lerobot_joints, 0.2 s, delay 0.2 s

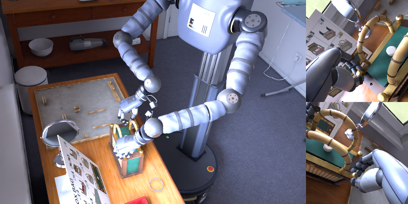R joints 48 15 -84 90 14 -96 107, 504 -39 147, 0 0 -100, 85 -53 0, 8, tips 14 35 125, 24 58 126, 6 58 126, -9 40 59, -21 39 53. L joints 53 21 -65 56 70 -45 -25, 650 98 147, -1 1 -100, -66 75 1, 10, tips 16 -35 124, 23 -60 125, 6 -59 125, -10 -40 60, -21 -39 54. Torso joints 899. Base. Camera 1247 684 1202, -58 -46 -67, -68 73 9
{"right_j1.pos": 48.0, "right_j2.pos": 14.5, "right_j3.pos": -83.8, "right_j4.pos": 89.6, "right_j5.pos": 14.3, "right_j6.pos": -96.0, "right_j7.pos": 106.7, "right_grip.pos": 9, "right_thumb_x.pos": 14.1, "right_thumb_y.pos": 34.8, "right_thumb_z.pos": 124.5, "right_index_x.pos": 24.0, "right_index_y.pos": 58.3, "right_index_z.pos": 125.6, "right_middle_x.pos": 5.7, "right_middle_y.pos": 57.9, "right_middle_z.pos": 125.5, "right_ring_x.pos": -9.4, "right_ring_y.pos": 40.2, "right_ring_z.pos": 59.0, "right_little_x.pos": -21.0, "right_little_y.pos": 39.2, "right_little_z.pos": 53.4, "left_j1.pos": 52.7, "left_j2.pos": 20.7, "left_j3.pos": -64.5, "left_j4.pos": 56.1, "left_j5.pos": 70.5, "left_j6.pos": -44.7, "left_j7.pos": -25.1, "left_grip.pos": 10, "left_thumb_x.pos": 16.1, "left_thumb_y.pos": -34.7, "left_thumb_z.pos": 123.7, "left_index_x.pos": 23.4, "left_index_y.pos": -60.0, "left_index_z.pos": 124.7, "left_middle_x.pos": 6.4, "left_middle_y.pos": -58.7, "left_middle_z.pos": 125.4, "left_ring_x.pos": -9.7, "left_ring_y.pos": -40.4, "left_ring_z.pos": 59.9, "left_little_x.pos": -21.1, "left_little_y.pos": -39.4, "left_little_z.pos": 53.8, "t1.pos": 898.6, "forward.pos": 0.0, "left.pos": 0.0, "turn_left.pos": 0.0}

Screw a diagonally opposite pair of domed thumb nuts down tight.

{"right_j1.pos": 45.5, "right_j2.pos": 5.0, "right_j3.pos": -76.0, "right_j4.pos": 77.1, "right_j5.pos": 14.8, "right_j6.pos": -109.8, "right_j7.pos": 123.6, "right_grip.pos": 0, "right_thumb_x.pos": 16.9, "right_thumb_y.pos": 45.3, "right_thumb_z.pos": 121.5, "right_index_x.pos": 22.4, "right_index_y.pos": 52.8, "right_index_z.pos": 123.8, "right_middle_x.pos": 5.7, "right_middle_y.pos": 53.9, "right_middle_z.pos": 123.5, "right_ring_x.pos": -10.2, "right_ring_y.pos": 41.5, "right_ring_z.pos": 57.0, "right_little_x.pos": -20.9, "right_little_y.pos": 40.2, "right_little_z.pos": 52.1, "left_j1.pos": 55.9, "left_j2.pos": 14.9, "left_j3.pos": -60.4, "left_j4.pos": 40.6, "left_j5.pos": 87.5, "left_j6.pos": -55.5, "left_j7.pos": -62.9, "left_grip.pos": 0, "left_thumb_x.pos": 16.4, "left_thumb_y.pos": -43.0, "left_thumb_z.pos": 121.3, "left_index_x.pos": 22.5, "left_index_y.pos": -55.4, "left_index_z.pos": 123.2, "left_middle_x.pos": 5.9, "left_middle_y.pos": -54.1, "left_middle_z.pos": 123.5, "left_ring_x.pos": -9.7, "left_ring_y.pos": -41.8, "left_ring_z.pos": 56.7, "left_little_x.pos": -21.1, "left_little_y.pos": -40.6, "left_little_z.pos": 52.1, "t1.pos": 899.1, "forward.pos": 0.0, "left.pos": 0.0, "turn_left.pos": 0.0}
